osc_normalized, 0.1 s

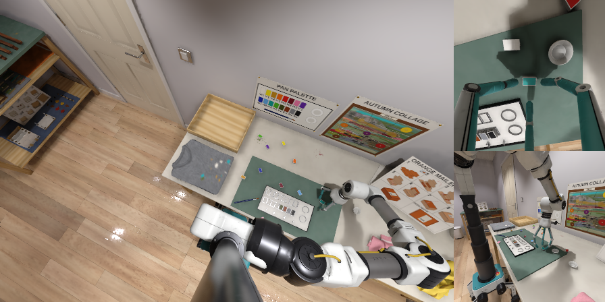R 372 -457 842, -13 4 -99, -71 -70 7, 52, tips 0 -32 200, 28 16 200, -28 16 200. Base. Camera 25 10 2041, 33 15 -93, 40 -92 -1

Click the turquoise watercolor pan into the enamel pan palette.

[-0.003, -0.001, -0.028, 0.000, 0.000, 0.000, 0.47, 0.000, 0.016, -0.003, -0.016, -0.010, -0.003, 0.019, -0.013, -0.003, 0.000, 0.000, 0.000]
